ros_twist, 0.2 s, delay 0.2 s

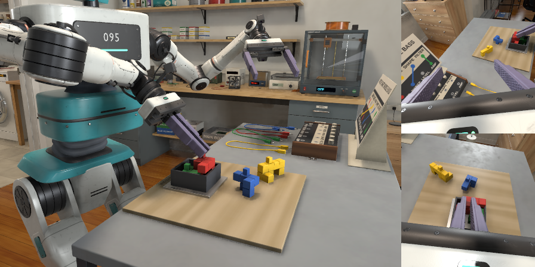R 412 46 96, 73 18 -66, 24 -97 1, 11. L 400 447 253, 63 -54 -56, -68 -73 -6, 128. Base. Camera 855 -522 336, -60 76 -27, 78 62 1

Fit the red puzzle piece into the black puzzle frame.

right_twist: {linear: {x: 0.000, y: 0.000, z: -0.023}, angular: {x: 0.00, y: 0.00, z: 0.00}}
right_gripper: {position: 0.000}
left_twist: {linear: {x: 0.000, y: 0.000, z: 0.000}, angular: {x: 0.00, y: 0.00, z: 0.00}}
left_gripper: {position: 0.128}
cmd_vel: {linear: {x: 0.000, y: 0.000}, angular: {z: 0.00}}
